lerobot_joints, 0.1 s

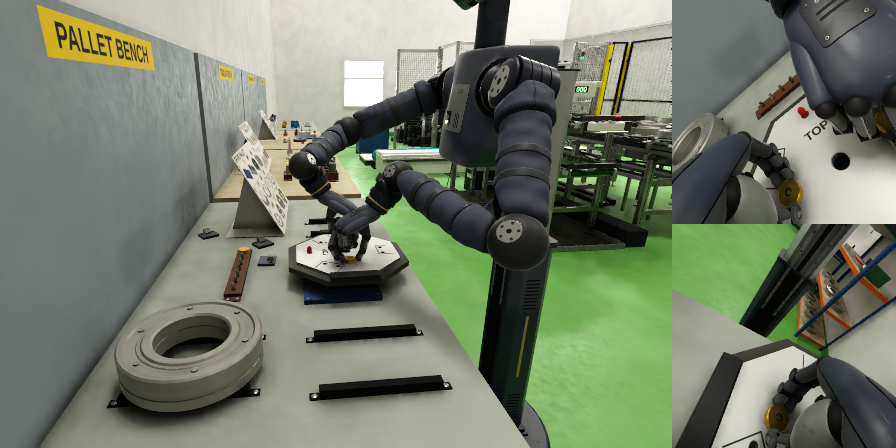R joints 67 10 -90 75 105 -90 -106, 407 12 79, 0 0 -100, -98 19 0, 23, tips 15 26 124, 24 64 125, 6 64 124, -10 40 64, -21 39 57. L joints 17 43 -52 132 7 -86 63, 402 151 80, 0 0 -100, -100 0 0, 24, tips 15 -28 123, 23 -67 125, 6 -66 124, -10 -40 62, -21 -40 56. Torso joints 810. Base. Camera 496 1029 463, -6 -94 -32, -100 7 0
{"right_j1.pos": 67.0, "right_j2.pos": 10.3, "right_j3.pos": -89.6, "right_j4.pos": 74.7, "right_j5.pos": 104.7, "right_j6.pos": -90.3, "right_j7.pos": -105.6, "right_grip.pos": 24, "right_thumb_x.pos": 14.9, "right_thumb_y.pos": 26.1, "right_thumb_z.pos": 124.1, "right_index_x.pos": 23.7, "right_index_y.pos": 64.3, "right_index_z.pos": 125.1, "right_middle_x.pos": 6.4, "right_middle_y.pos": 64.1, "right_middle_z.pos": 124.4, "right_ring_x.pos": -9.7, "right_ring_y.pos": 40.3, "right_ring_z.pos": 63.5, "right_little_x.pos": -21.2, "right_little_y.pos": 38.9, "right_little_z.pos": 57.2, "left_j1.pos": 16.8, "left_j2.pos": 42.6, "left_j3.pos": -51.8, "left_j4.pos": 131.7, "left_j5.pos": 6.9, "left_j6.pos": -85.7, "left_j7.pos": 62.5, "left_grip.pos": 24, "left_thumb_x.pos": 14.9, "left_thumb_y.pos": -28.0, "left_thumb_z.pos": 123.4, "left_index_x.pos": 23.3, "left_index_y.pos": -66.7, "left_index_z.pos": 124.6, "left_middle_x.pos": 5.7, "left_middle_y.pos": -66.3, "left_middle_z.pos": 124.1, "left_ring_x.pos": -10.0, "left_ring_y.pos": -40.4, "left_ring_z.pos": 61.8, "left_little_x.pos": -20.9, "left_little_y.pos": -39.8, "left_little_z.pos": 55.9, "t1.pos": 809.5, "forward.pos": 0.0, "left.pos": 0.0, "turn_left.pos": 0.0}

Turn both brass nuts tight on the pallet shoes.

{"right_j1.pos": 66.4, "right_j2.pos": 14.3, "right_j3.pos": -89.2, "right_j4.pos": 78.7, "right_j5.pos": 105.5, "right_j6.pos": -83.0, "right_j7.pos": -96.4, "right_grip.pos": 8, "right_thumb_x.pos": 15.9, "right_thumb_y.pos": 40.9, "right_thumb_z.pos": 120.3, "right_index_x.pos": 22.6, "right_index_y.pos": 56.6, "right_index_z.pos": 123.3, "right_middle_x.pos": 5.5, "right_middle_y.pos": 57.4, "right_middle_z.pos": 122.7, "right_ring_x.pos": -9.7, "right_ring_y.pos": 40.3, "right_ring_z.pos": 60.5, "right_little_x.pos": -20.2, "right_little_y.pos": 39.9, "right_little_z.pos": 54.2, "left_j1.pos": 18.6, "left_j2.pos": 47.6, "left_j3.pos": -52.7, "left_j4.pos": 131.2, "left_j5.pos": 13.4, "left_j6.pos": -75.8, "left_j7.pos": 53.9, "left_grip.pos": 9, "left_thumb_x.pos": 16.1, "left_thumb_y.pos": -40.3, "left_thumb_z.pos": 120.2, "left_index_x.pos": 22.4, "left_index_y.pos": -62.2, "left_index_z.pos": 123.5, "left_middle_x.pos": 5.9, "left_middle_y.pos": -61.8, "left_middle_z.pos": 123.0, "left_ring_x.pos": -10.0, "left_ring_y.pos": -40.4, "left_ring_z.pos": 58.8, "left_little_x.pos": -20.1, "left_little_y.pos": -39.9, "left_little_z.pos": 54.5, "t1.pos": 810.6, "forward.pos": 0.1, "left.pos": 0.0, "turn_left.pos": 0.0}
